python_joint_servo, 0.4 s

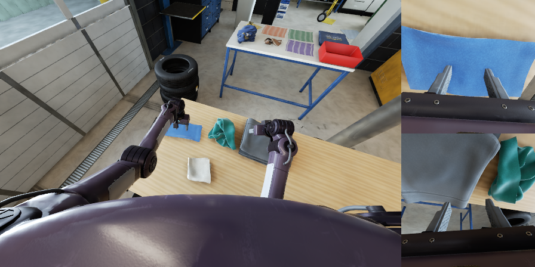R joints -3 -10 21 111 -16 -76 -7, 512 -299 961, 50 0 -87, -1 100 0, 60. L joints 39 -5 -10 38 -12 -78 12, 615 122 839, -1 0 -100, 18 98 0, 57. Torso joints 865. Base. Head 0 58. Camera 125 0 1561, 53 0 -85, 0 -100 0
right.servo_j([-0.052, -0.167, 0.358, 1.941, -0.275, -1.334, -0.127])
right.gripper.move(0.060)
left.servo_j([0.683, -0.084, -0.169, 0.671, -0.204, -1.356, 0.207])
left.gripper.move(0.057)
torso.move(0.865)
base.move(0.000, 0.000, 0.000)
head.move(0.001, 1.011)

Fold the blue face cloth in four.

right.servo_j([-0.053, -0.168, 0.359, 1.942, -0.276, -1.334, -0.127])
left.servo_j([0.732, -0.093, -0.177, 0.548, -0.183, -1.277, 0.193])
